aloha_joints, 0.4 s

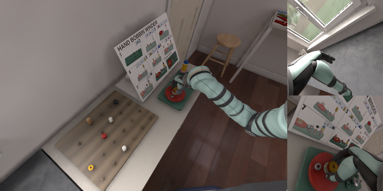R joints -18 17 47 128 44 -112 75, 187 -581 60, -2 0 -100, 25 -97 0, 32, tips 12 17 104, 20 62 105, 5 62 105. L joints 68 -15 26 106 42 -162 56, 537 158 319, 0 0 -100, -100 0 0, 81, tips 13 10 103, 18 -89 104, 3 -90 105. Torso joints 266. Base. Camera 402 -136 612, -7 -60 -79, -100 8 3
[1.187, -0.270, 0.451, 1.856, 0.741, -2.827, 0.984, 1.00, 0.013, 0.010, 0.103, 0.018, -0.089, 0.104, 0.003, -0.090, 0.105, -0.311, 0.295, 0.815, 2.226, 0.768, -1.962, 1.310, 0.40, 0.012, 0.017, 0.104, 0.020, 0.062, 0.105, 0.005, 0.062, 0.105, 0.266, 0.000, 0.000, 0.000]

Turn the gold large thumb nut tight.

[1.189, -0.267, 0.451, 1.853, 0.742, -2.825, 0.984, 1.00, 0.013, 0.010, 0.103, 0.018, -0.089, 0.104, 0.003, -0.090, 0.105, -0.597, 0.485, 0.848, 2.096, 1.265, -1.399, 0.406, 0.40, 0.012, 0.017, 0.104, 0.020, 0.062, 0.105, 0.005, 0.062, 0.105, 0.266, 0.000, 0.000, 0.000]
